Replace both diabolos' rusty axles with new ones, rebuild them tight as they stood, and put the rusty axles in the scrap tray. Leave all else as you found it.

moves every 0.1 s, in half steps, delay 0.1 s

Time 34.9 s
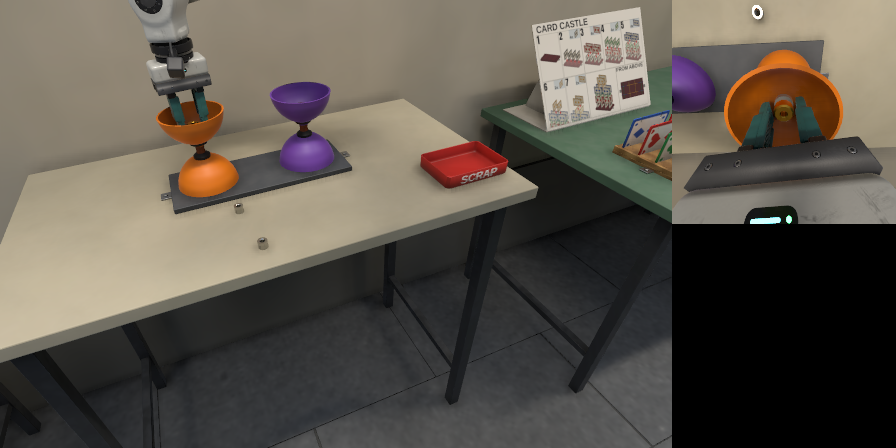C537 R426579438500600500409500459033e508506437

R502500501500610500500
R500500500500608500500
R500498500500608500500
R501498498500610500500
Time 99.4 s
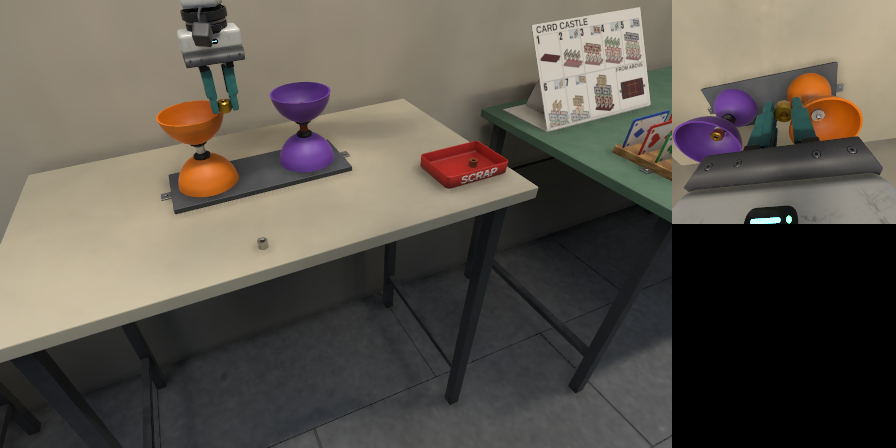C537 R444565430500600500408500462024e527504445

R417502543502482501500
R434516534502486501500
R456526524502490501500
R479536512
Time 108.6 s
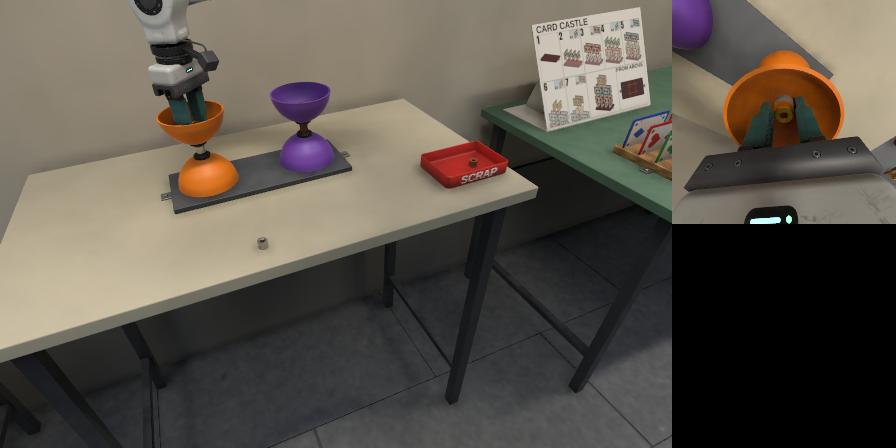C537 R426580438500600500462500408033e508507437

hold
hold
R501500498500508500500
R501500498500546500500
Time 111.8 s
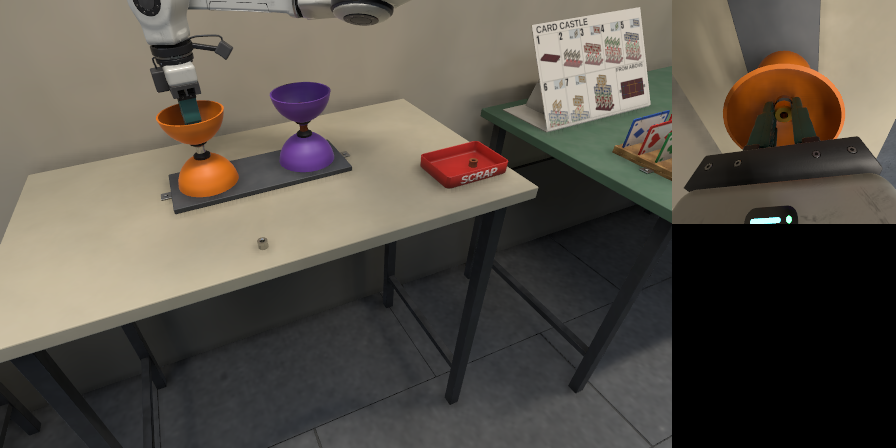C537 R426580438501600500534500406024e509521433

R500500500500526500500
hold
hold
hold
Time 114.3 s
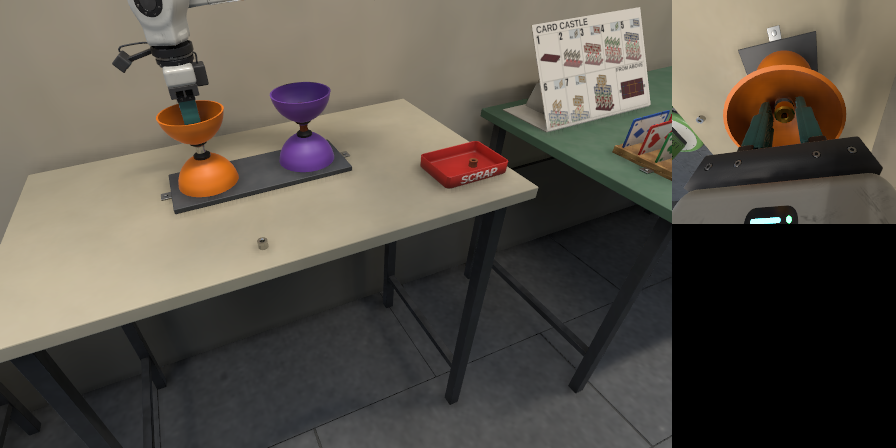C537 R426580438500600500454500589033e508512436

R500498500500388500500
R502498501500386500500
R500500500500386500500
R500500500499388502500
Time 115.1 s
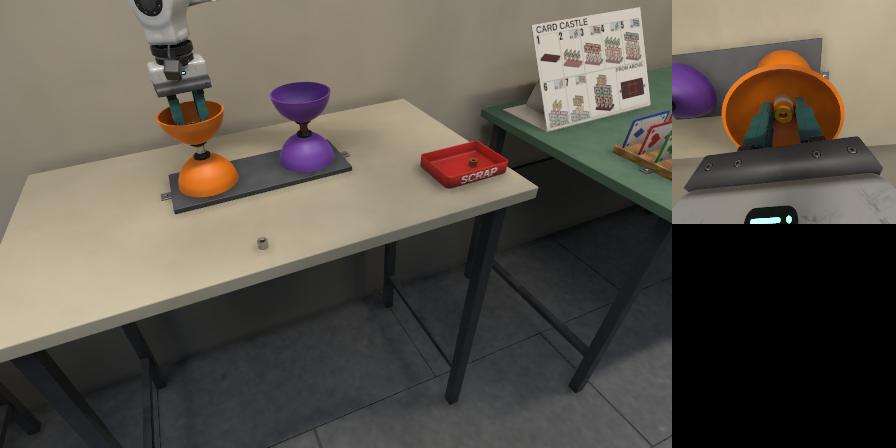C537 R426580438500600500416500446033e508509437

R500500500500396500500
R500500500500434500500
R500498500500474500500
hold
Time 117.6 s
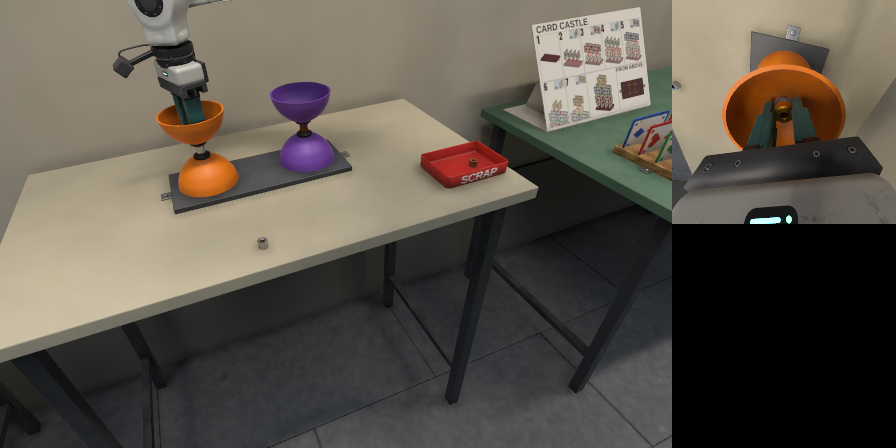C537 R426580438500600500439500579025e508511436

R501498498500612500500
R501498498500612500500
R501498498500612500500
R501498498500612500500
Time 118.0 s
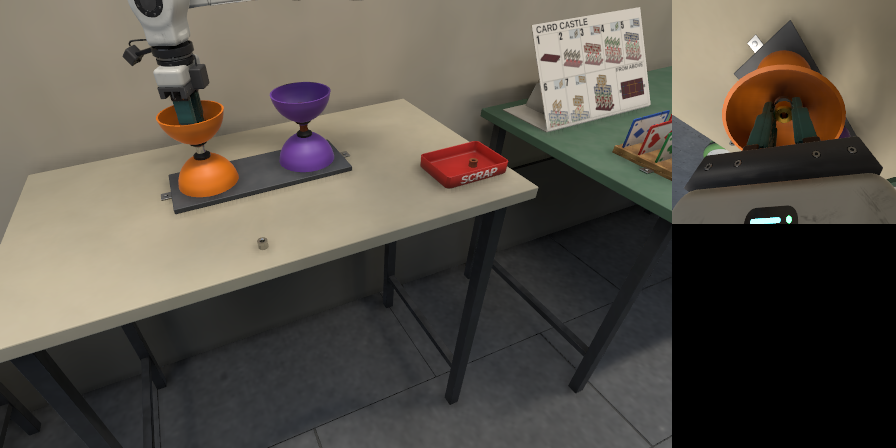C537 R426580438500600500518500598025e509513436

R501498498500612500500
R500498500500612500500
R501498498500612500500e502518495
R501498498500612500500
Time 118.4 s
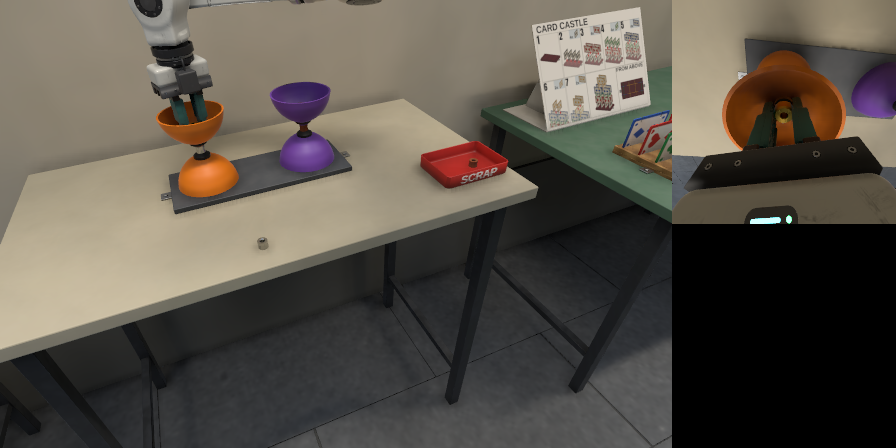C537 R426580438500600500585500553025e509515435

R501498498500614500500
R501498498500614500500
R501498498500612500500
R501498498500612500500
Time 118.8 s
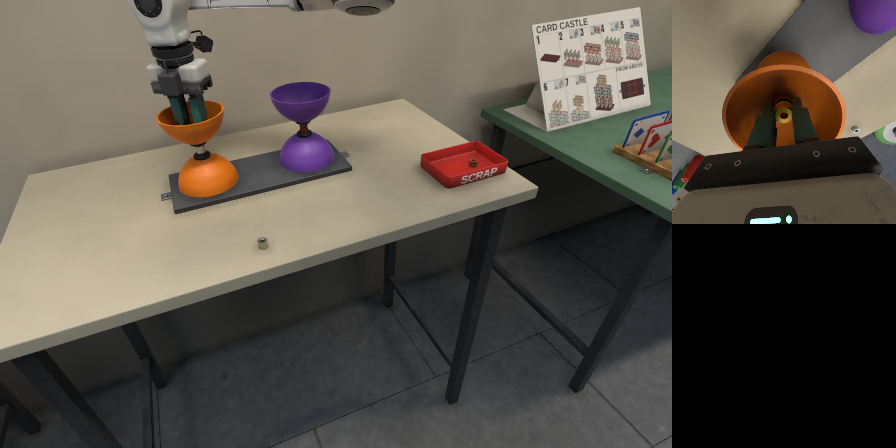C537 R426580438500600500596500472025e509518434

R501498498500612500500
R500498500500612500500
R500498500500612500500
R501498498500604500510
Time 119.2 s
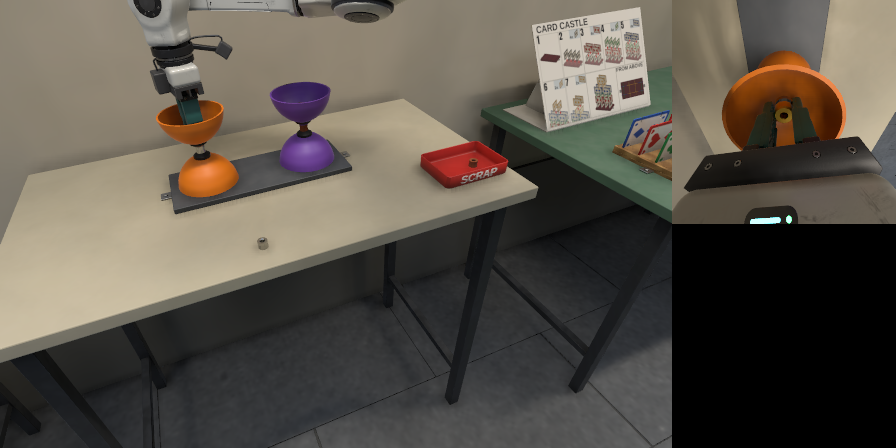C537 R426581438500600500544500410025e509520433

R501498498500566500508
R501498498500526500500
hold
hold
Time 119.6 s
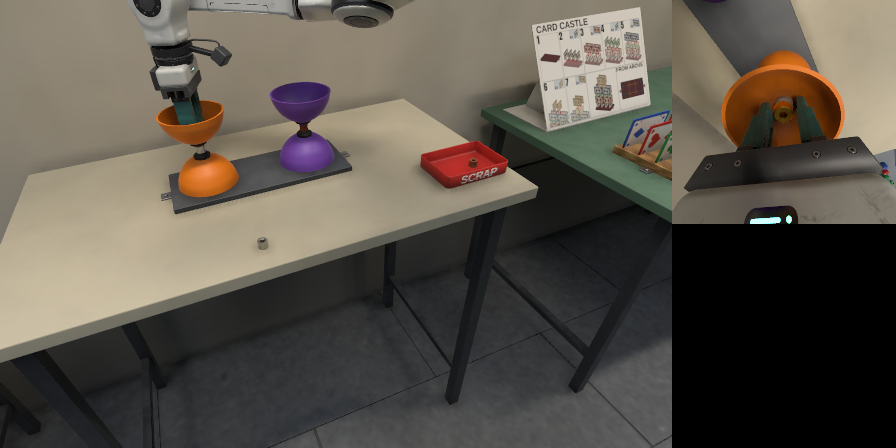C537 R426580438500600500505500400034e509522432

hold
R500500500
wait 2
R500500500500452500500
R500500500500406500500e501494503
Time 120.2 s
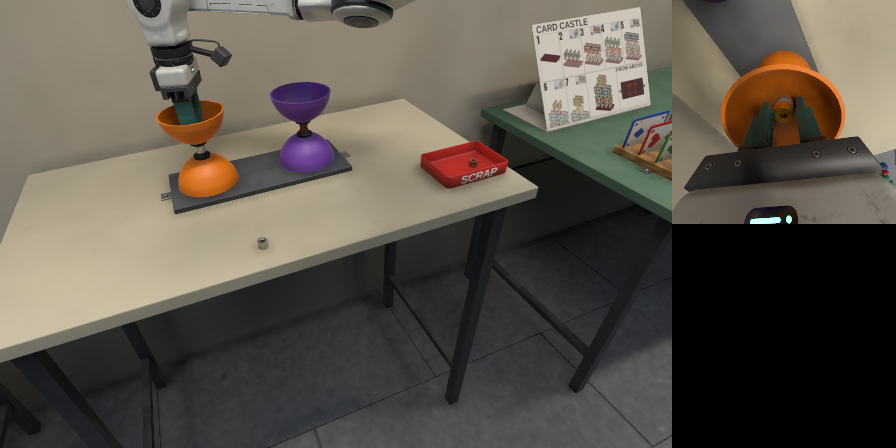C537 R426581438500600500509500400033e509522432

R502498501500390500500
R500498500500388500500
R500498500500388500500
R500500500500388500500
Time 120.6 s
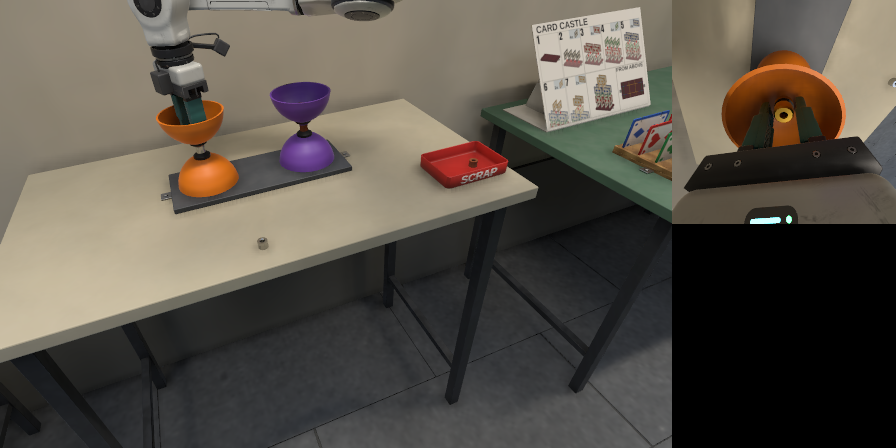C537 R426580438500600500579500439033e509520433

R500498500500388500500
R500498500500388500500
R500500500500388500500
R500500500499388502500
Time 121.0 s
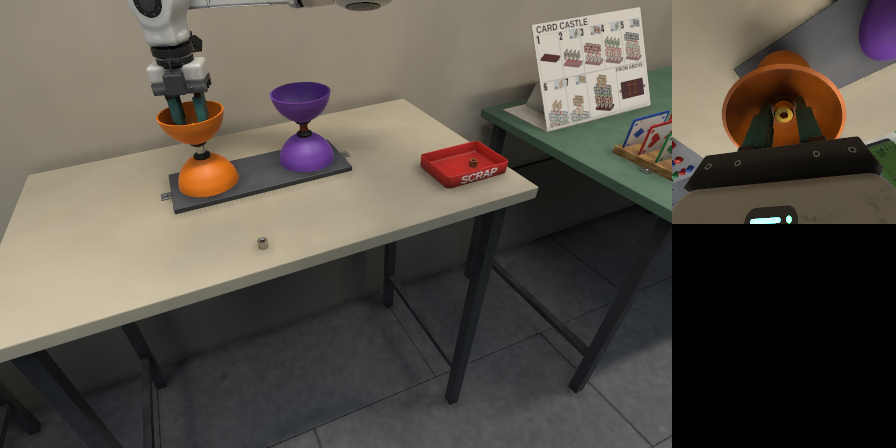C537 R426581438500600500599500517033e509517435

R500498500500386500500
R501498498500386500500e499496502
R501500498500388500500
R500500500500388500500
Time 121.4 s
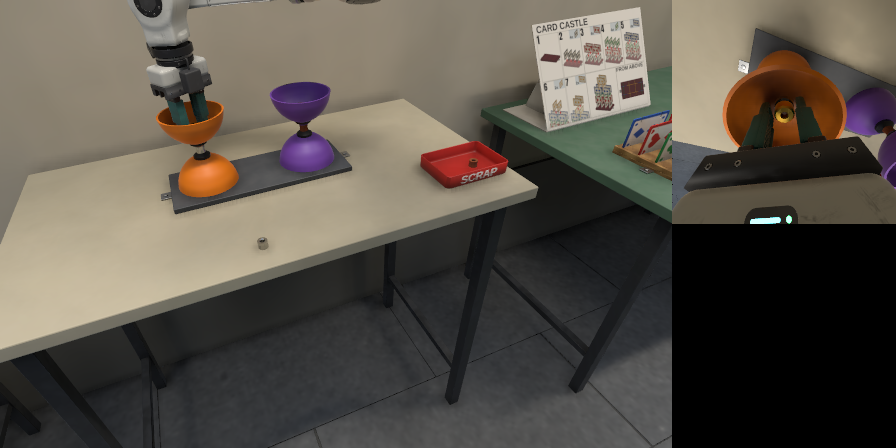C537 R426581438500600500553500585033e508514435

R500498500500388500500
R500498500500388500500
R500498500500388500500
R500500500500388500500
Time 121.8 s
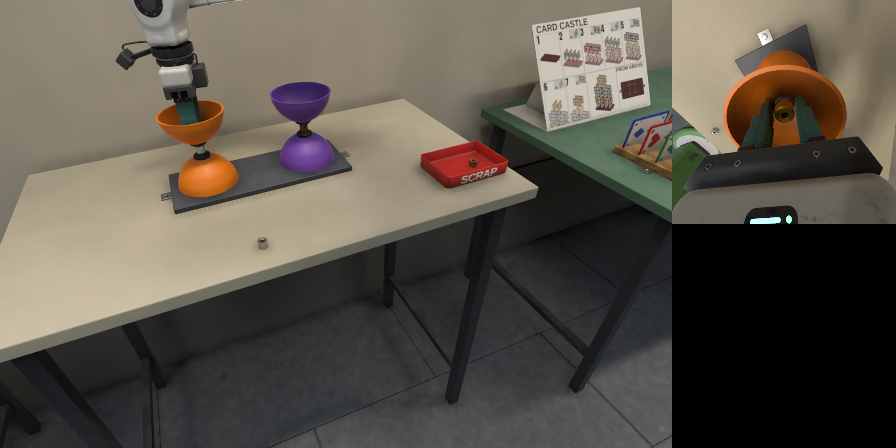C537 R426580438500600500473500596033e508512436

R501500498500388500500
R501500498500388500500
R500498500498388499500e498498499
R500498500498388499500
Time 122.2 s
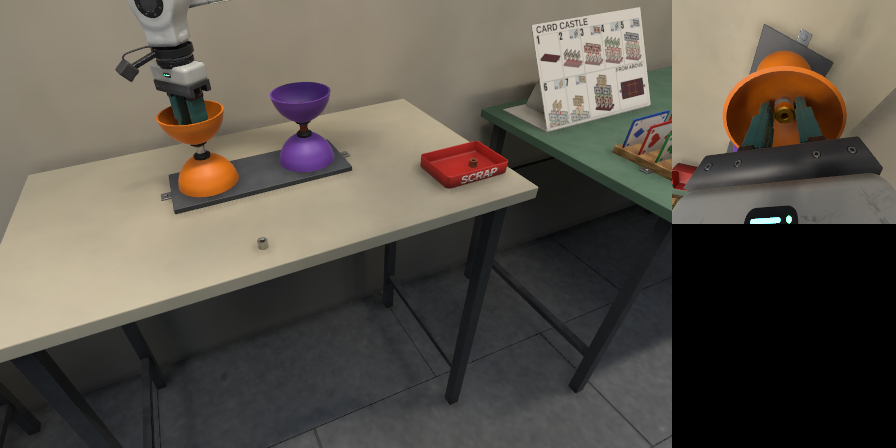C537 R426581438500600500411500545033e508510436

R500500500500388500500
R500500500500386500500
R500498500500386500500
R500498500500388500500
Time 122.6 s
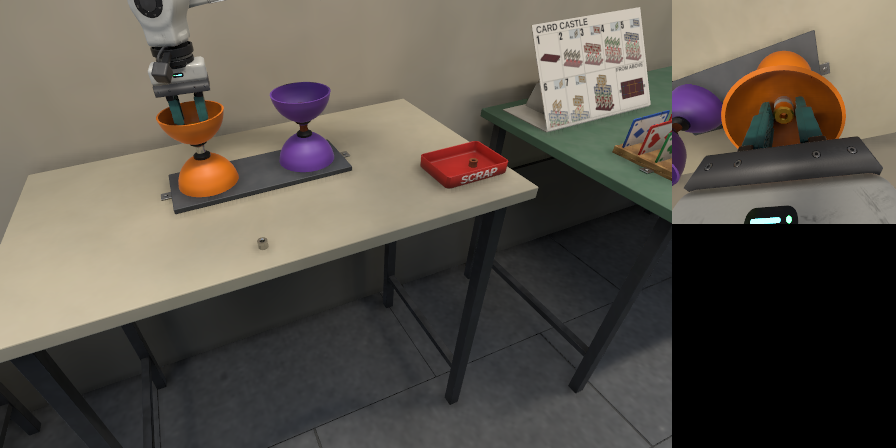C537 R426581438500600500407500463033e508509436

R502500501500388500500
R500500500500396500500
R500498500500434500500
R501498498500476500500
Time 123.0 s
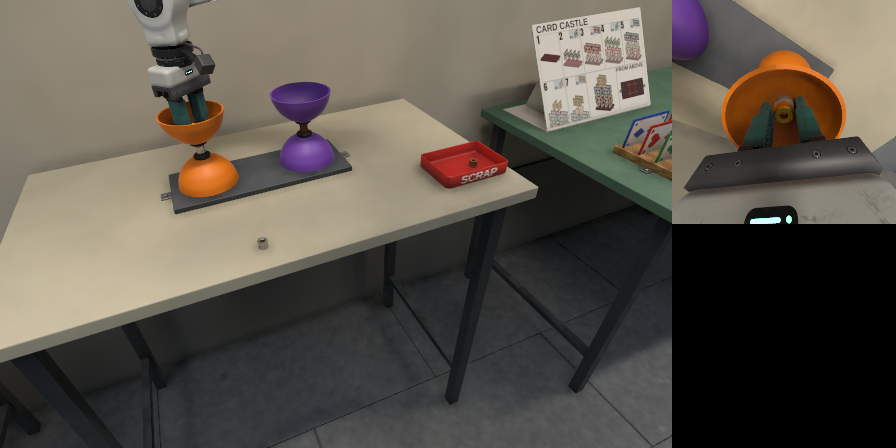C537 R426581438500600500459500409033e507507437

hold
R500500500500500500467
hold
hold
hold
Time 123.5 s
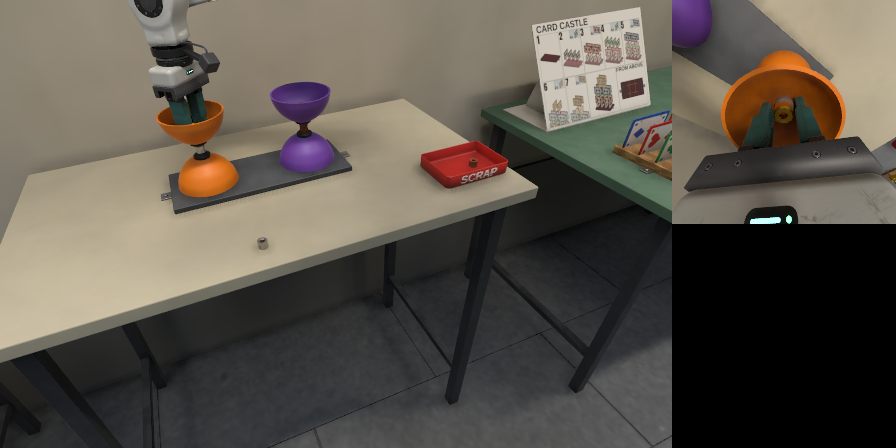C537 R426581438500600500463500407028e507507437

hold
hold
R501498498500508500500
R501498498500546500500
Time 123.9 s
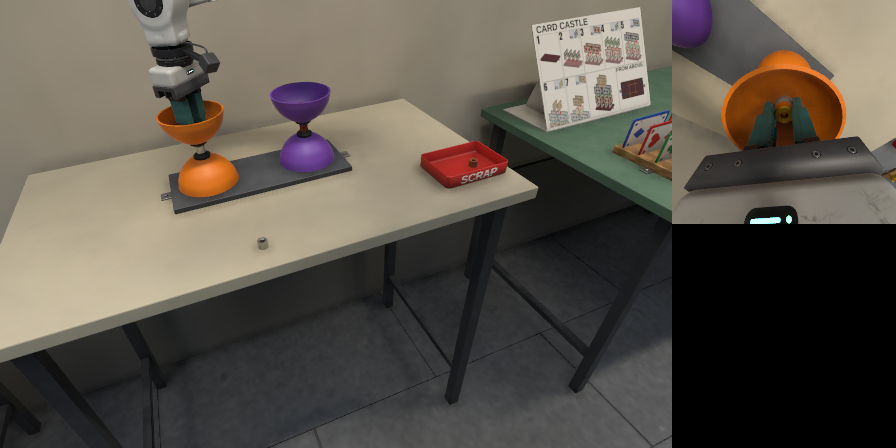C537 R426581438500600500463500407025e507507437

R501498498500588500500e501512498
R501498498500608500500
R501498498500612500500
R501498498500614500500
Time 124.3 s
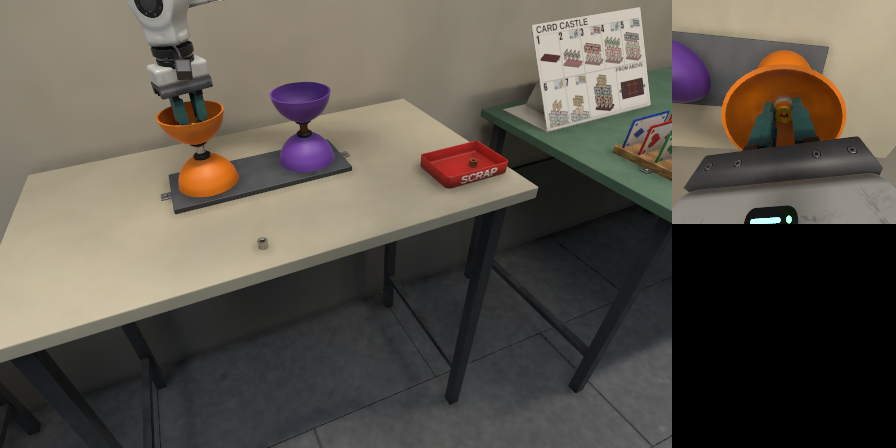C537 R426581438500600500415500448025e508509437

R501498498500614500500
R501498498500612500500
R501498498500612500500
R501498498500612500500
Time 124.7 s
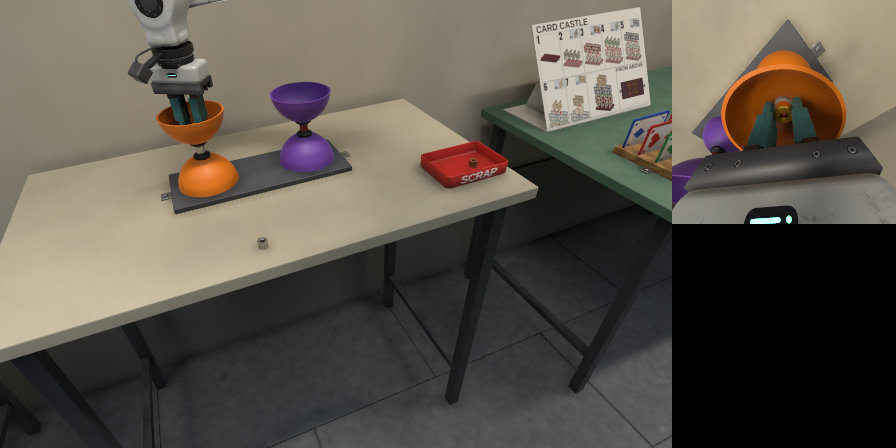C537 R426581438500600500404500528025e508510436

R501498498500612500500e502514496
R501498498500612500500
R501498498500612500500
R501498498500612500500
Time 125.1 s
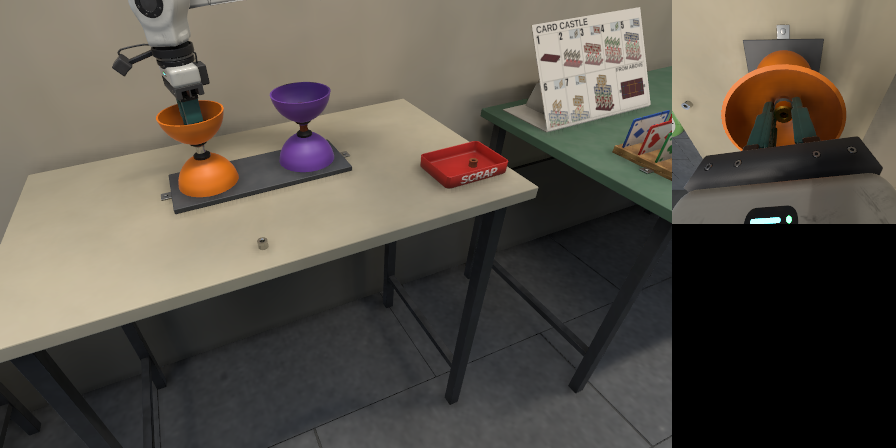C537 R426581438500600500456500590025e508512436

R501498498500612500500
R500498500500614500500
R500498500500614500500
R500498500500612500500
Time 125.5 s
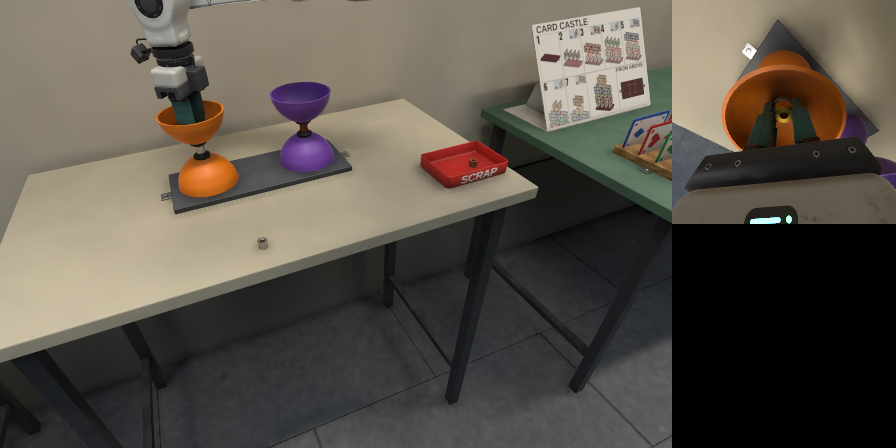C537 R426581438500600500538500593025e509513436

R500498500500612500500
R500500500500612500500e502514496
R500500500500612500500
R500500500500612500500
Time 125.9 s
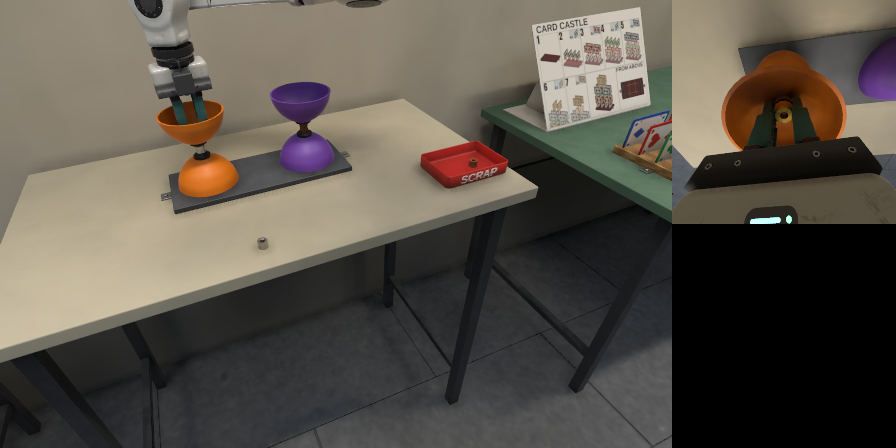C537 R426581438500600500594500535025e509516435

R500500500500612500500
R500500500500612500500
R501500498500612500500e501518494
R501500498500614500500
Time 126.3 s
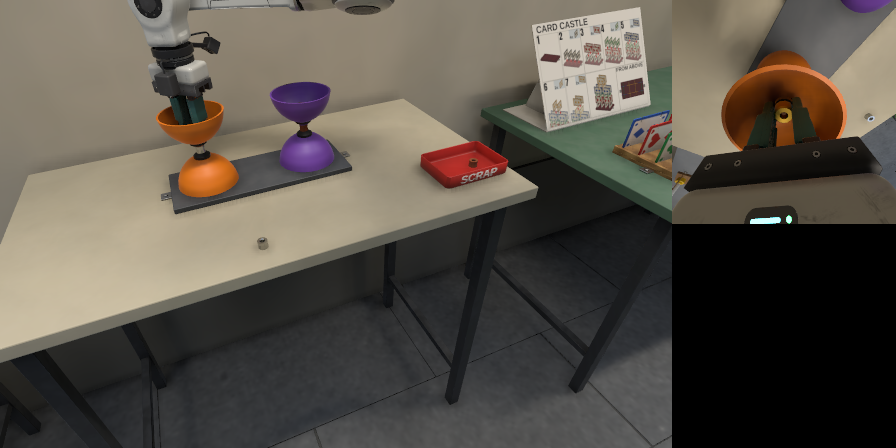C537 R426581438500600500589500454025e509518434

R500500500500614500500
R500500500500612500500
R500500500500604500510
R501500498500566500508
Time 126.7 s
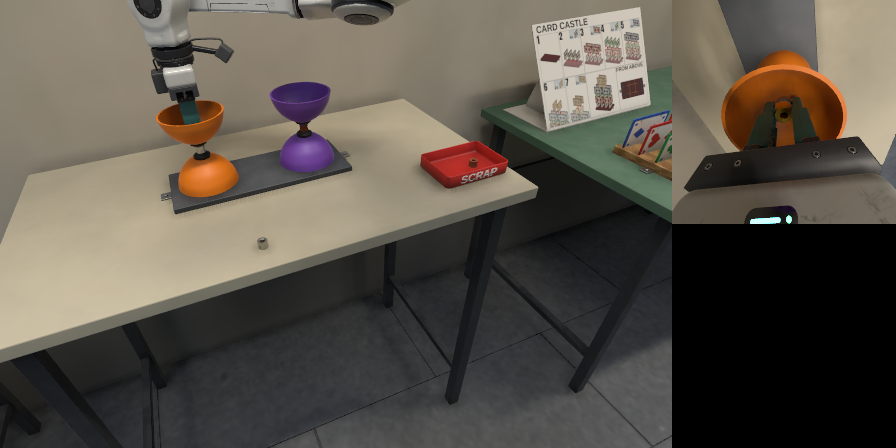C537 R426581438500600500526500403025e509521433

R501498498500524500500
hold
hold
R500500500500500500500
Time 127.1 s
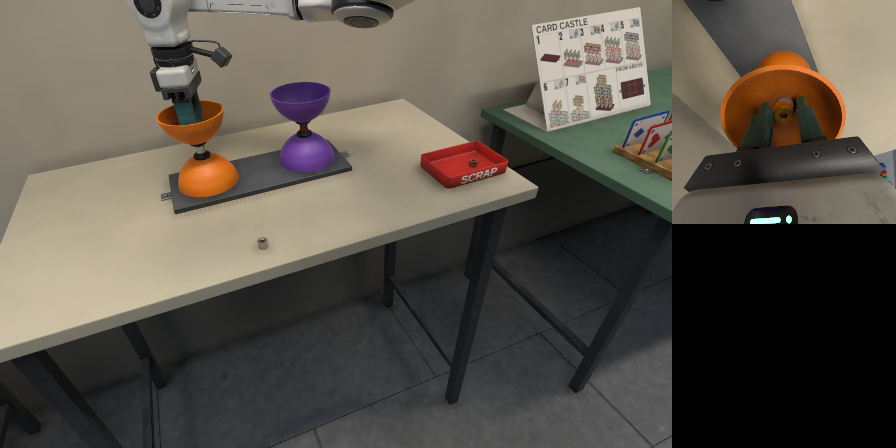C537 R426581438500600500506500400033e509522432

hold
hold
R500500500500454500500
R500498500500408500500
R502498501500388500500
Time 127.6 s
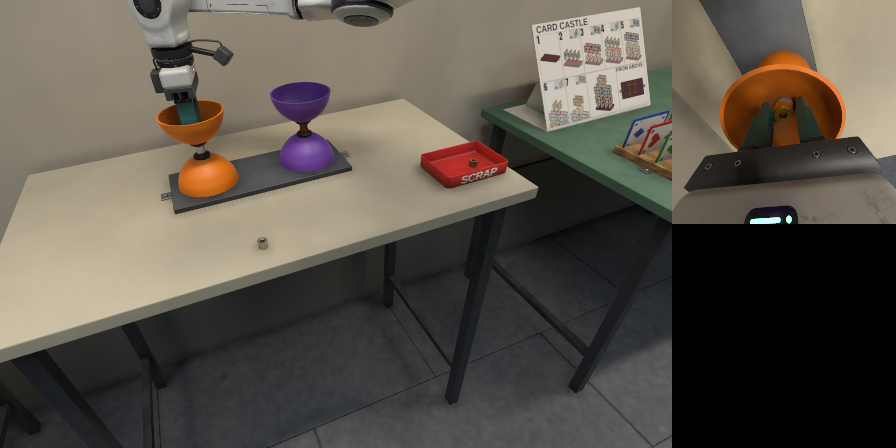C537 R426581438500600500529500404033e509522433

R500498500500388500500
R500500500500388500500e501494503
R500498500500388500500
R501498498500388500500
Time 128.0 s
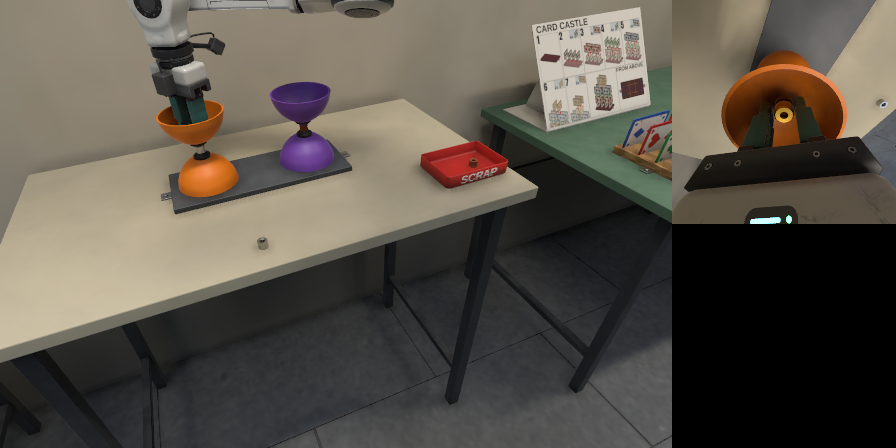C537 R426581438500600500590500457033e509519434

R500498500500388500500
R500500500500388500500
R500498500499388502500
R500498500499388502500
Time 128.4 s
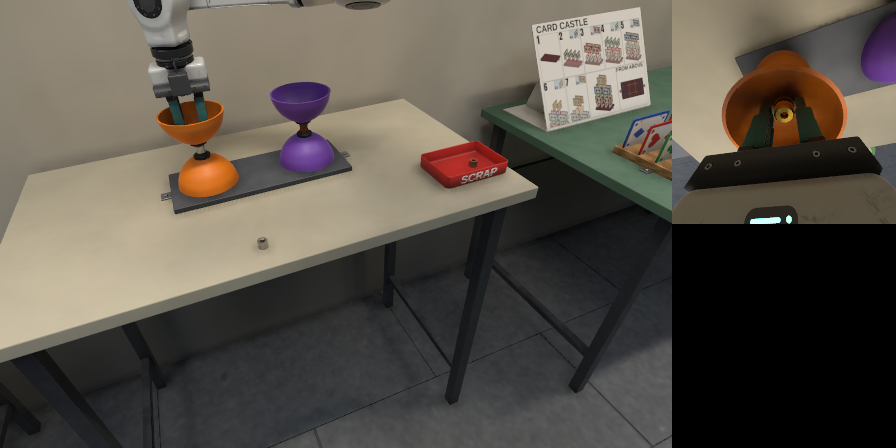C537 R426581438500600500593500538033e508516435

R500500500500388500500
R500500500500388500500
R501498498500388500500
R503498499500388500500
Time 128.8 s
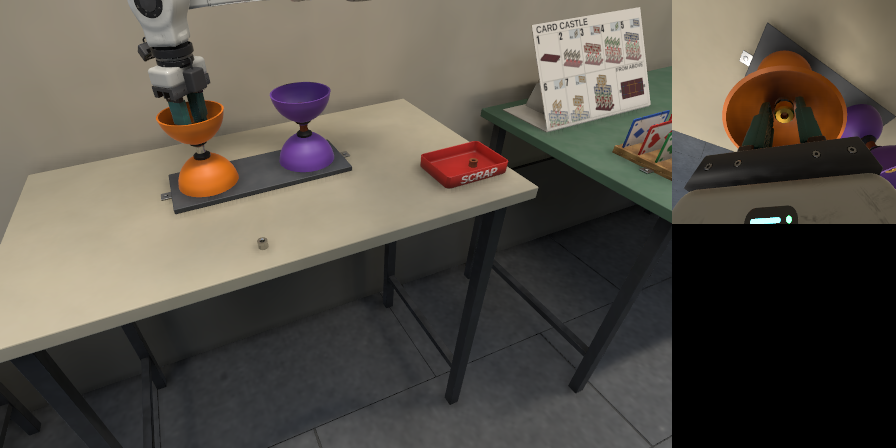C537 R426581438500600500535500594033e508513436

R500498500500388500500e500498500
R500498500500388500500
R500500500500388500500
R500500500500386500500
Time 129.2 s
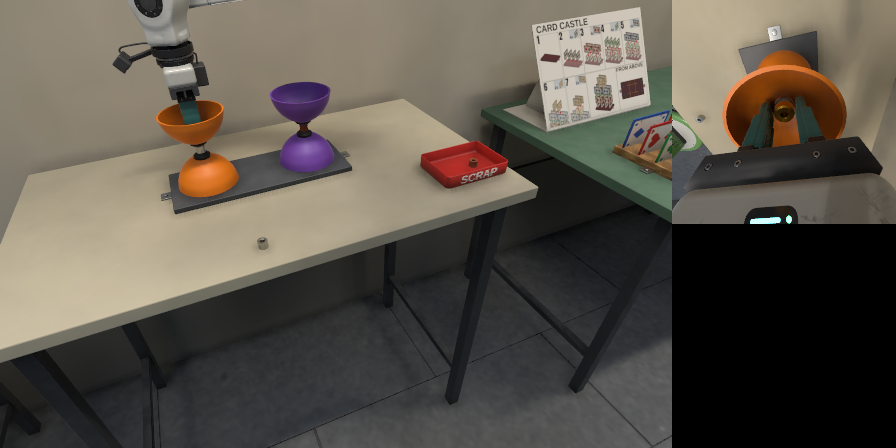C537 R426581438500600500454500589033e508512436

R500498500500394500500
R501498498500434500500
hold
R500500500
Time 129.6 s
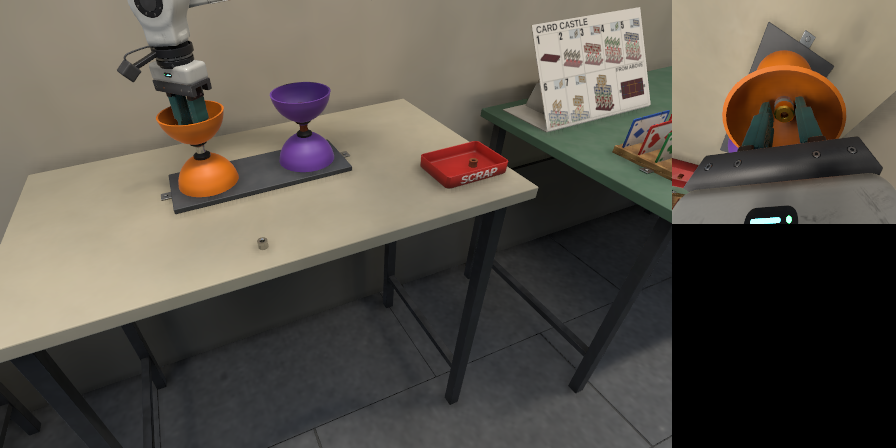C537 R426580438500600500411500546033e508510436

R500500500500500500467
hold
hold
hold
hold
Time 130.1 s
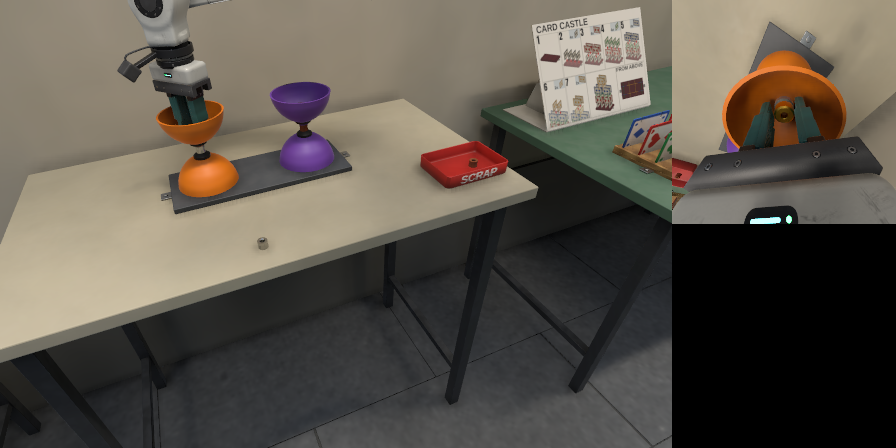C537 R426581438500600500411500546027e508510436

hold
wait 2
R500500500500546500500
R500500500500592500500
R500500500500610500500
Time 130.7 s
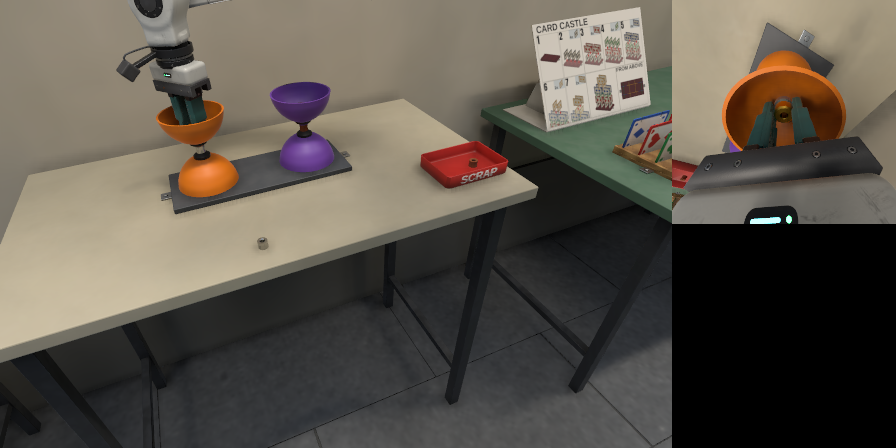C537 R426581438500600500418500557025e508510436

R500500500499610502500
R501500498500610500500e502516496
R501500498500610500500
R501500498500612500500
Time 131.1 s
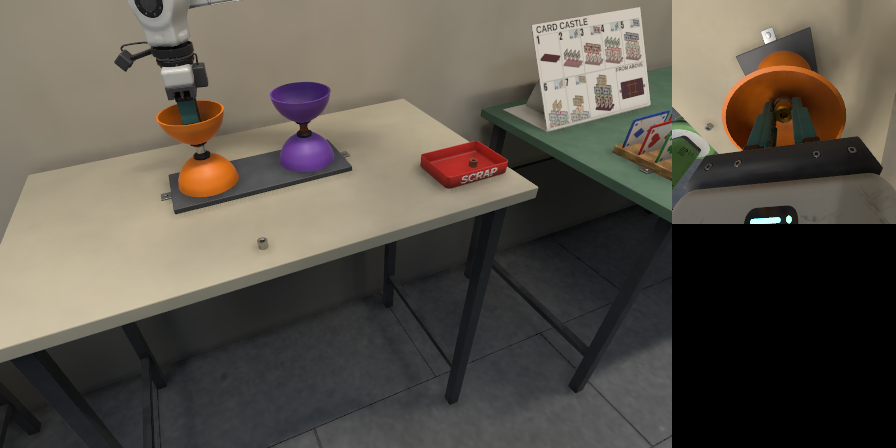C537 R426581438500600500485500599025e508512436

R501500498500612500500
R501500498500610500500
R501500498500610500500
R501500498500612500500
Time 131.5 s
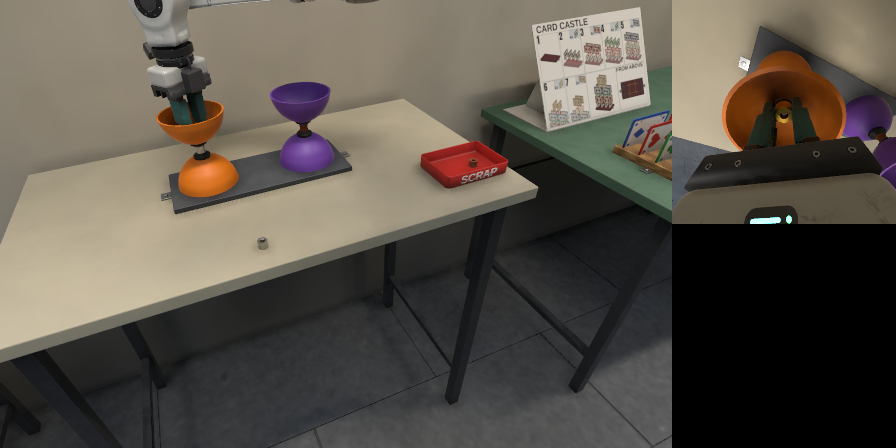C537 R426581438500600500563500578025e508514435

R501500498500608500500
R501500498500586500500
R501500498500566500500e500514496
R501500498500556500500
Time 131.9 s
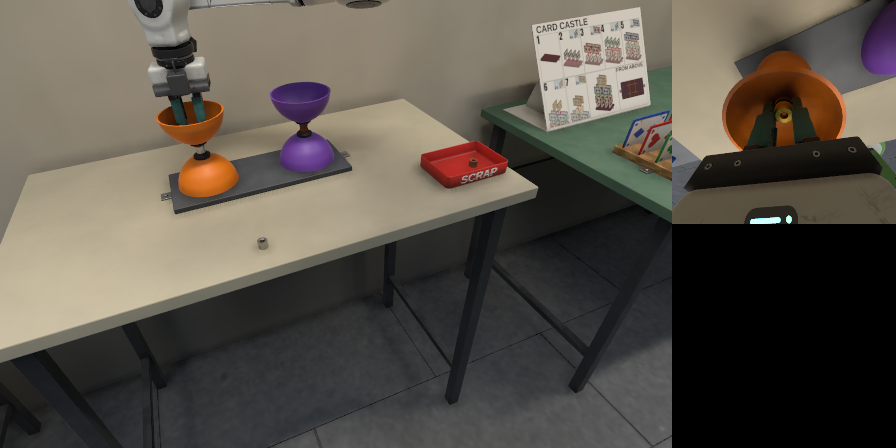C537 R426581438500600500599500514025e509516435

R501500498500552500500
R501500498500540500500
R500500500500526500500
R500500500500520500500
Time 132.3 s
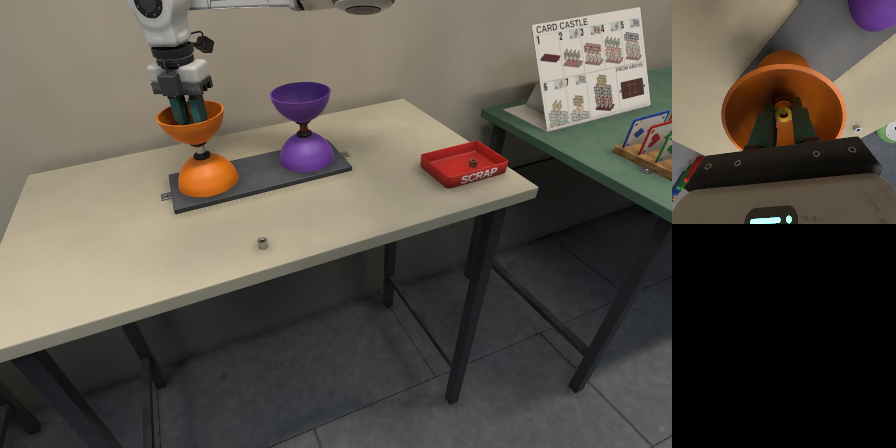C537 R426581438500600500597500478024e509518434

R500500500500518500500
R500500500500518500500
R500500500500520500500
R500500500500520500500
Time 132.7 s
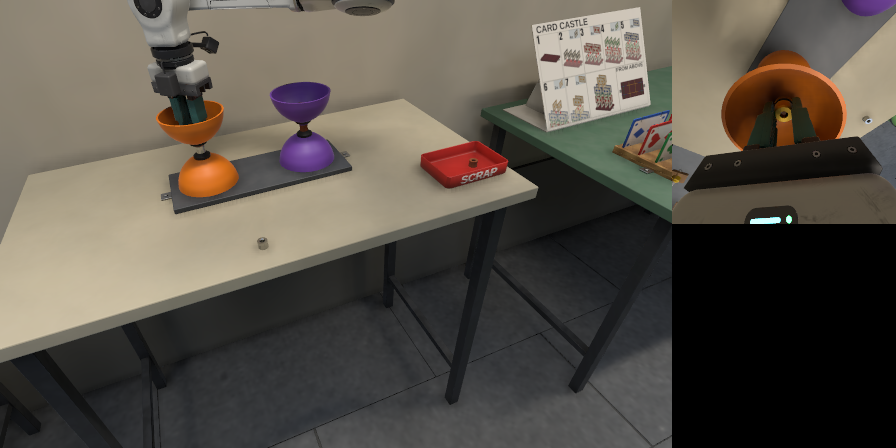C537 R426581438500600500594500465024e509518434

R500500500500518500500
R500500500500518500500
R500500500500498500500
hold
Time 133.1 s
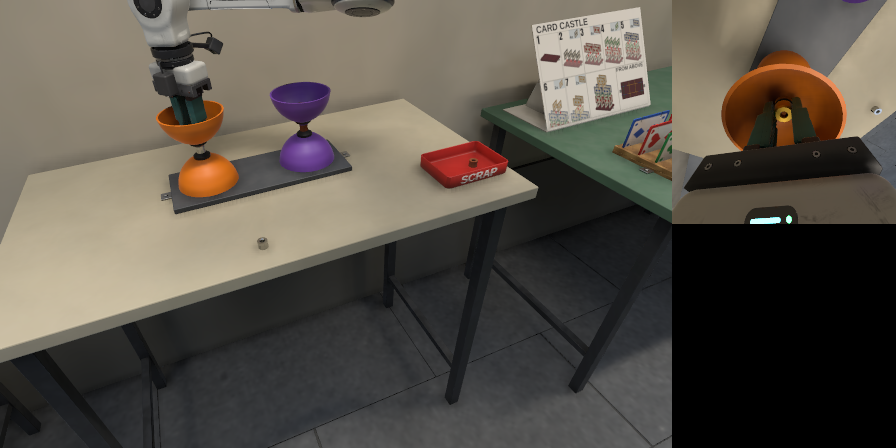C537 R426581438500600500588500453024e509519434

hold
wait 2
R500500500500498500512
hold
hold
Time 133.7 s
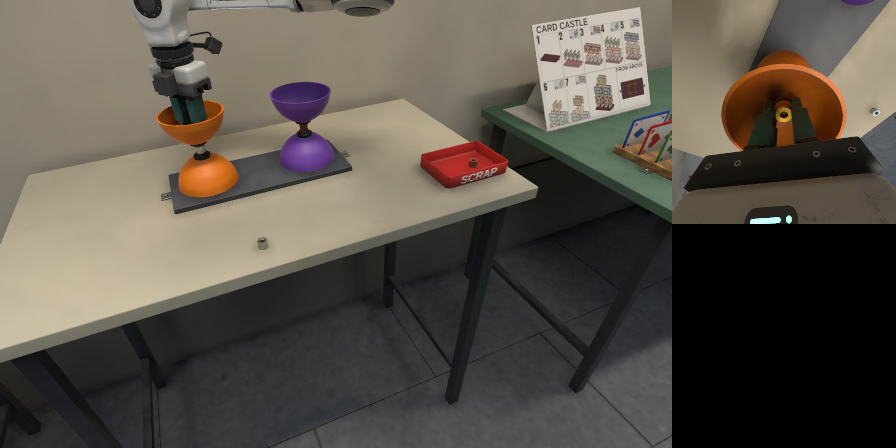C537 R426581438500600500590500457024e509518434

hold
hold
hold
hold
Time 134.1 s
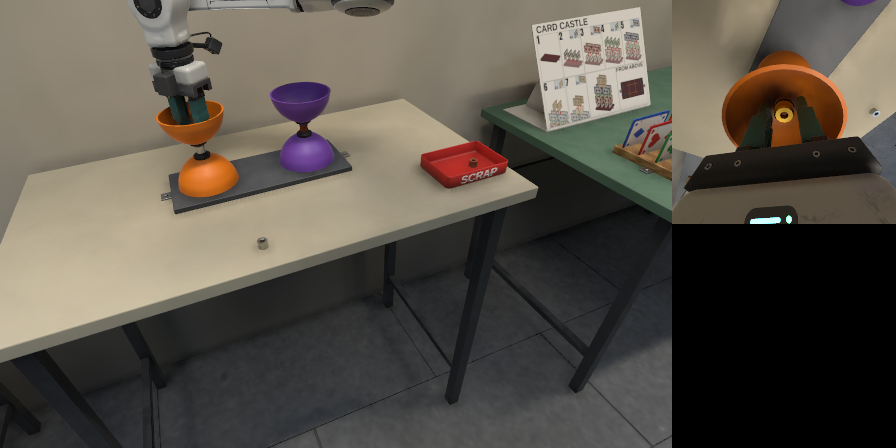C537 R426581438500600500590500457036e509518434

hold
R501478498
R501458498
R500444500
R504440502500502500506
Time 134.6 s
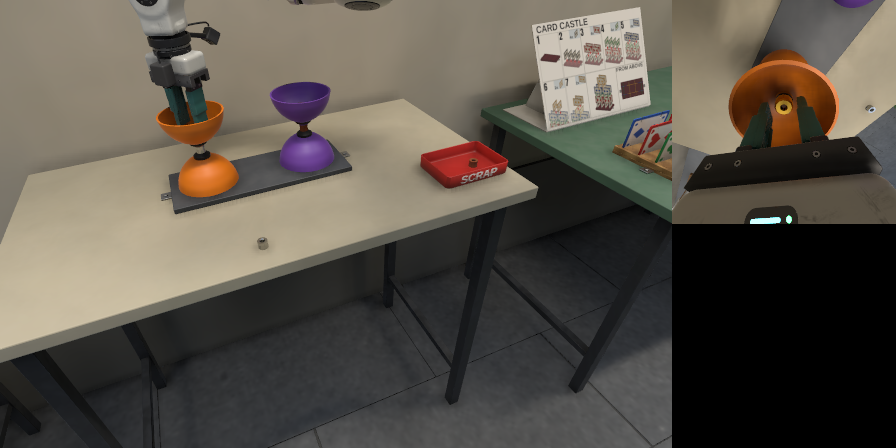C537 R426575438500600500590500457036e509516435

R518448508500508500500
R539464516500514500500
R565476527500522500500
R587482535500528500500
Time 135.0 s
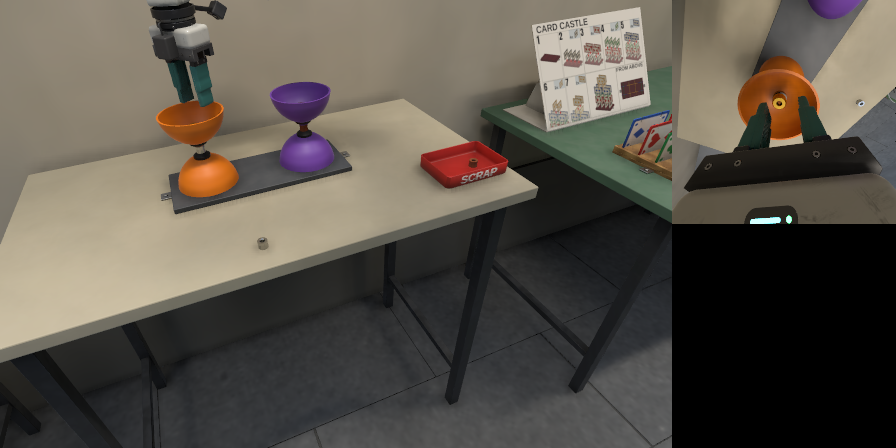C537 R432565441500600501587500450042e513512438

R599488538498530499500
R603492540498532499500
R603496540498532499500e595520512
R603500540500532500500e596518506
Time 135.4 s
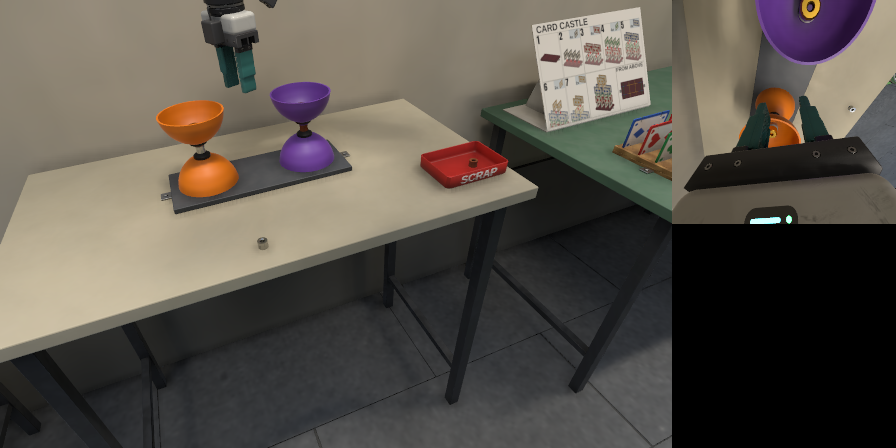C537 R453563449500600500573501432042e532514444

R597506537500532500500e593498507
R591510537499530497500e586492504
R569516527498522499500e563504498
R544520515500514500500
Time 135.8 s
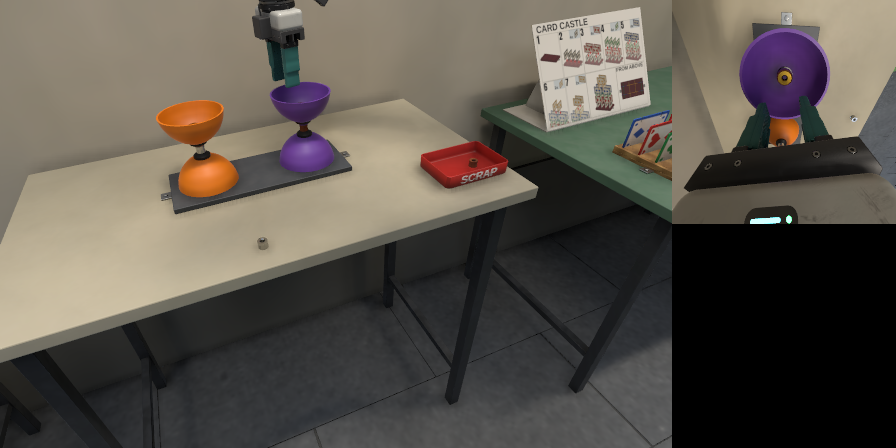C537 R473565457500600500556500417042e553515445

R519514506500508500500
R505504502
hold
hold
R502514501
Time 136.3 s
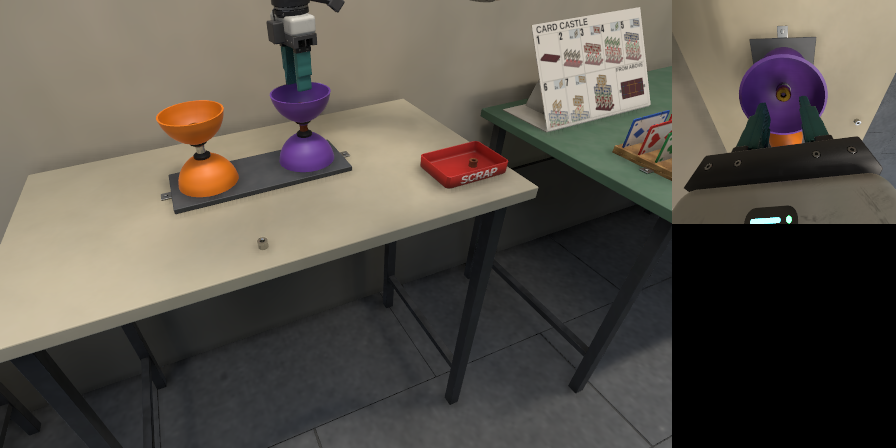C537 R477567459499600500552500414042e558517444

R504532502
R504546502
R502552501501500498500
R500544500
